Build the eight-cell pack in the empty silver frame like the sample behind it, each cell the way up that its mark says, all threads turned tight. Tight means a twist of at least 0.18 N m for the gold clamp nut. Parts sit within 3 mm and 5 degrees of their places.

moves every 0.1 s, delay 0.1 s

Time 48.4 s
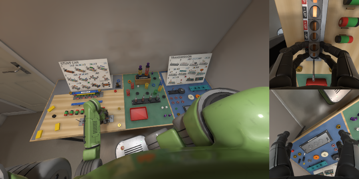C557 R629653295500600500410500544126t518426647i518574647m482574647r482426647e562615268 L439686304502600500490500599024t518520645i518480646m482480646r482520645e450635228

L499505499
L499505498
L499505497
L499506498
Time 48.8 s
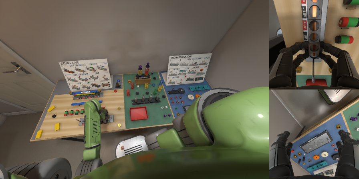C557 R629653295500600500410500544126t518426647i518574647m482574647r482426647e561615268 L439687304501600501490499599024t518520645i518480645m482480646r482520646e449636229

hold
L499506498m500522491
hold
hold
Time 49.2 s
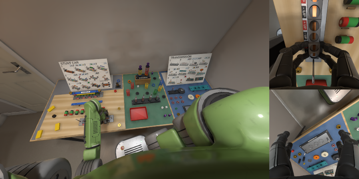C557 R629653295500600500410500544126t518426647i518574647m482574647r482426647e561615268 L439687304501600501490499599024t518520645i518480645m482480646r482520646e449636229

L499504498t500484494i500523491m500523491r500477490
L499502498
L499499498
L499496498
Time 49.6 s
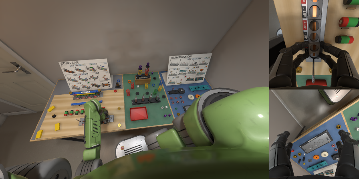C557 R629653295500600500410500544126t518426647i518574647m482574647r482426647e562615268 L439687304501600501490500599024t518520645i518480645m482480646r482520645e449636228

L499495499
L500495500
L500497499
hold
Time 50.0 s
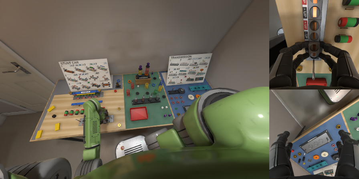C557 R629653295500600500410500544126t518426647i518574647m482574647r482426647e562615268 L439685304502600500490500599024t518520645i518480645m482480646r482520645e450635228

Lt500485494i500522492m500522491r500478491
hold
L499500500500500499500
L499500500501500495500
L499502500502500492500
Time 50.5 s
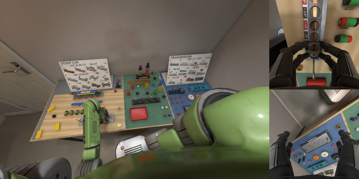C557 R629653295500600500410500544126t518426647i518574647m482574647r482426647e562615268 L439685304503600500490500599024t518520645i518480646m482480646r482520645e450635228

L499505499501500494500
L499508499
L499507499
L500505499
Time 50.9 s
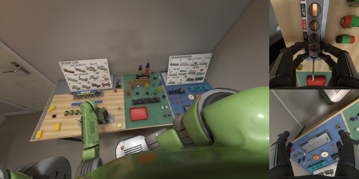C557 R629653295500600500410500544126t518426647i518574647m482574647r482426647e562615268 L439688304510599501490500599024t518520645i518480646m482480646r482520645e450636229

hold
L500504498
L500505499500500499500
hold
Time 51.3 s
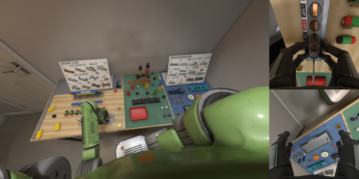C557 R629653295500600500410500544126t518426647i518574647m482574647r482426647e562615268 L439688304510600502490499599024t518520645i518480645m482480646r482520645e450636229

L500505499
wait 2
L500503499
L500501499
L500498499
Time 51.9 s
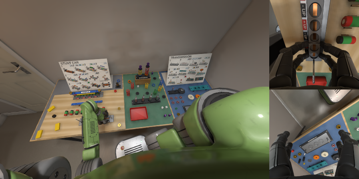C557 R629653295500600500410500544126t518426647i518574647m482574647r482426647e562615268 L439688304510600501490500599024t518520645i518480645m482480646r482520645e450636229

L500495499
L500493500
L499494499
hold
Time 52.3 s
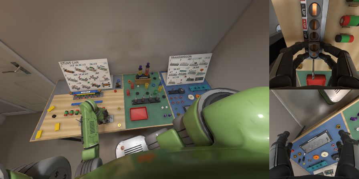C557 R629653295500600500410500544126t518426647i518574647m482574647r482426647e562615268 L439686304510599502490499599024t518520645i518480646m482480646r482520645e450636229

hold
hold
L501498504
L502497510500500501500
L504498522500500503500
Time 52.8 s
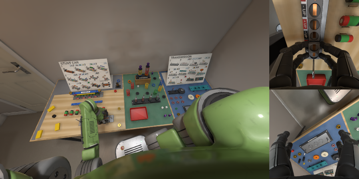C557 R629653295500600500410500544126t518426647i518574647m482574647r482426647e562615268 L439685304511599502490500599024t518520645i518480646m482480646r482520645e450635229

L506500533500500505500
L508504539499500505500
L508508539499500505500
L506510530500499504500
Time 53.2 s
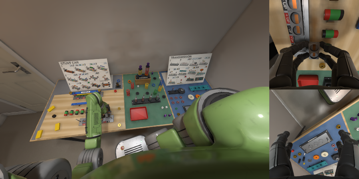C557 R629653295500600500410500544126t518426647i518574647m482574647r482426647e562615268 L442686318504600500490500599024t518520645i518480646m482480646r482520645e448636242

L503510518
L501507506501500501500
L500503500
L499502498
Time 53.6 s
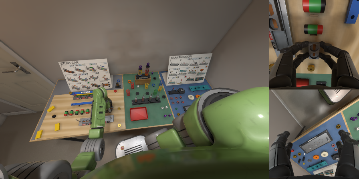C557 R629653295500600500410500544126t518426647i518574647m482574647r482426647e562615267 L444690326500600499489501599024t518520645i518480646m482480646r482520645e448636250

L499502499t500489496i500517494m500516494r500483494
L499502499t500496499i500506499m500506499r500494499
Lt500501500i500499500m500499500r500501500
Lt500501500i500499500m500499500r500501500
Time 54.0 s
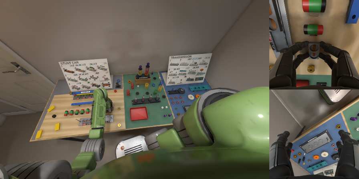C557 R629653295500600500410500544126t518426647i518574647m482574647r482426647e562615268 L444691327500600500489500599025t518520645i518480646m482480646r482521646e448636250

Lt500502500i500498500m500499500r500502500
Lt500502500i500498500m500498500r500502500
Lt500503500i500497500m500497500r500503500
hold
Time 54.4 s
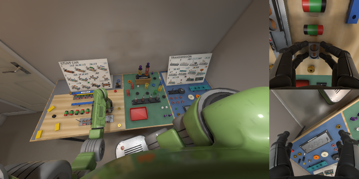C557 R629653295500600500410500544126t518426647i518574647m482574647r482426647e562615268 L444691327500600500489500599030t518523646i518477646m482478646r482523646e448636250

Lt500502500i500497500m500497500r500503500
Lt500502500i500497500m500497500
L500499499r500502500
Lt500502500
Lt500501500
L501499499t500501501m500499500r500501500
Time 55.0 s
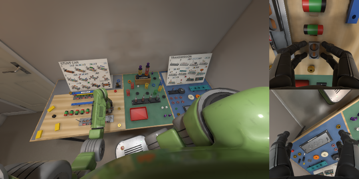C557 R629653295500600500410500544126t518426647i518574647m482574647r482426647e562615268 L444691327500600500489500599038t518527646i518473646m482473646r482527646e448636250

L503499499
L503500499
L503500499
hold
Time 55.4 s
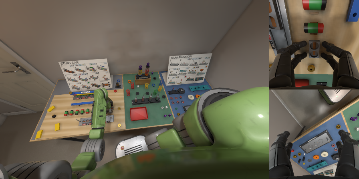C557 R629653295500600500410500544126t518426647i518574647m482574647r482426647e562615268 L445691327500600500489500599039t518528647i518472646m482472646r482528646e448636250

hold
hold
L499500500t500495500i500505500m500504500r500496500
hold
Lt500495500m500504500
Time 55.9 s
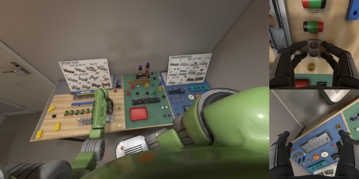C557 R629653295500600500410500544126t518426647i518574647m482574647r482426647e562615268 L445691327500600500489500599035t518526647i518474646m482474646r482526646e448636250

Lt500496500i500505500m500504500r500496500
Lt500497500m500504500r500496500
Lt500499500i500501500m500501500r500499500
Lt500491497i500511496m500510497r500490497
Lt500485494i500521492m500520493r500481493
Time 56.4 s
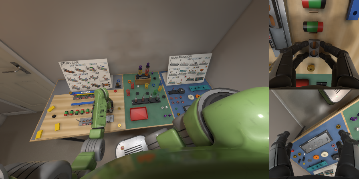C557 R629653295500600500410500544126t518426647i518574647m482574647r482426647e562615268 L445691327500600500489500599025t518521647i518479646m482479646r482521646e448636250

Lt500484494i500522491m500521492r500479492
Lt500486495i500520493m500518494r500483494
L500499499t500488496i500517494m500515495r500485495
L500492499t500489496i500516494m500514495r500486495
L499483497m500513495r500487495
L498469490t500490497i500515495r500487496
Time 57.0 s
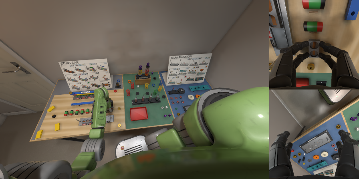C557 R629653295500600500410500544126t518426647i518574647m482574647r482426647e562615268 L445689327500600500489500599024t518520646i518479646m482480646r482520646e448636250

L496458481m500513496r500488496
L494458468t500490496
L492465458i500514495m500512496
L492479458499501500500
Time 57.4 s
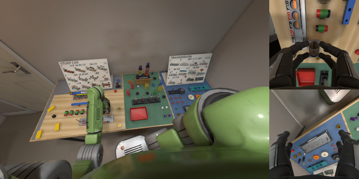C557 R629653295500600500410500544126t518426647i518574647m482574647r482426647e562615268 L443672317500600501489499599025t518520646i518479646m482479646r482520646e448632244

L493494465
L495510478t500489496i500516494m500514495r500486495
L497522489t500488496i500517494m500515495r500485495
L498530496
